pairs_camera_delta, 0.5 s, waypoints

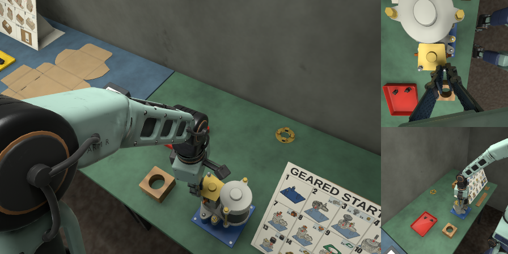R 18 167 753, 9 61 79, -32 77 -56, 9. Base. Camera 1719, -10 -61 -79

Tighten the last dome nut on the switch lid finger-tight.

position x=+1 y=+1 z=+0 rotation rx=+0.0 ry=+0.2 rz=+0.1 grip=+15 | base forward=+0 left=+0 turn_left=+0.0
